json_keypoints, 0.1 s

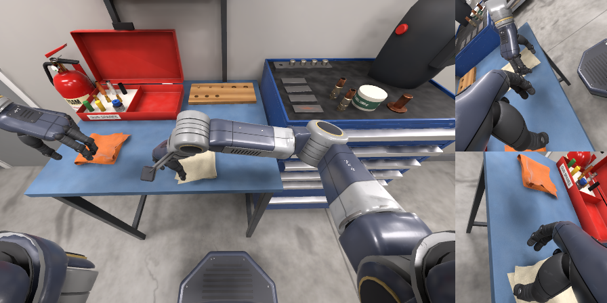R 378 169 897, -4 -1 -100, 56 83 -3, 65, tips 15 7 124, 23 87 125, 6 86 126, -9 41 66, -21 39 59. L 363 392 1000, 0 0 -100, -8 100 0, 65, tips 15 -7 124, 24 -86 125, 7 -87 125, -10 -41 66, -21 -39 59. Base. Head 0 52. Camera 108 2 1341, 61 0 -79, 0 -100 0
{"right": {"points": [382.9, 170.6, 1017.2, 354.7, 134.1, 898.6, 401.9, 204.7, 896.1], "thumb": [14.7, 6.5, 124.4], "index": [23.4, 86.6, 125.1], "middle": [6.2, 86.3, 125.5], "ring": [-9.5, 40.7, 65.8], "little": [-21.0, 39.5, 59.2]}, "left": {"points": [362.6, 392.4, 1120.3, 359.0, 434.5, 1000.2, 366.2, 349.8, 1000.3], "thumb": [14.8, -6.6, 124.3], "index": [23.5, -86.3, 125.5], "middle": [6.6, -87.0, 125.0], "ring": [-9.7, -40.5, 66.3], "little": [-21.2, -38.8, 59.4]}, "base": [0.0, 0.0, 0.000], "head": [-0.001, 0.907]}

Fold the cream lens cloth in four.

{"right": {"points": [387.1, 162.9, 1017.5, 352.8, 129.6, 899.5, 409.4, 193.0, 895.9], "thumb": [14.8, 6.4, 124.4], "index": [23.4, 86.8, 125.1], "middle": [6.2, 86.5, 125.6], "ring": [-9.5, 40.7, 65.2], "little": [-20.8, 39.5, 59.3]}, "left": {"points": [362.7, 392.2, 1120.4, 359.1, 434.1, 1000.3, 366.2, 349.9, 1000.5], "thumb": [15.0, -7.4, 125.0], "index": [23.5, -86.0, 125.5], "middle": [6.6, -86.2, 125.7], "ring": [-9.7, -40.6, 66.4], "little": [-20.9, -38.7, 59.3]}, "base": [0.1, 0.0, 0.000]}
